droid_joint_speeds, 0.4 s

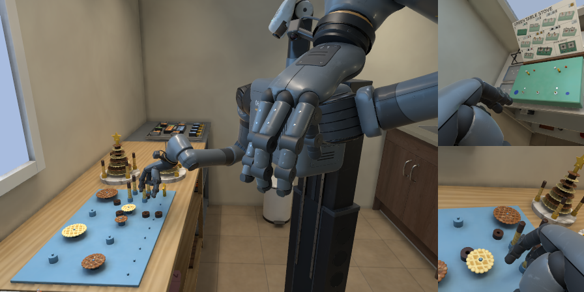R joints -17 31 -17 131 -12 -89 100, 438 -320 98, 30 16 -94, 36 -93 -5, 36, tips 17 11 124, 27 82 125, 6 44 75, -13 40 67. L joints 80 139 -62 114 -71 72 -160, 394 442 476, 0 0 -100, -94 -34 0, 96, tips 17 13 122, 29 -106 123, 6 -107 125, -18 -107 121. Torso joints 740. Base. Camera 599 706 596, -38 -87 -30, -92 40 1

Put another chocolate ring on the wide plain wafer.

[0.01, -0.05, -0.20, -0.25, -0.18, 0.16, 0.22, 0.63, 0.000, 0.000, 0.000, 0.000, 0.000, 0.000, 0.000, 0.000, 0.000, 0.000, 0.000, 0.000, 0.00, 0.00, 0.00, -0.01, 0.00, 0.00, -0.01, 0.00, 0.000, 0.000, 0.000, 0.000, 0.000, 0.000, 0.000, 0.000, 0.000, 0.000, 0.000, 0.000, -0.002, 0.000, 0.000, 0.000]
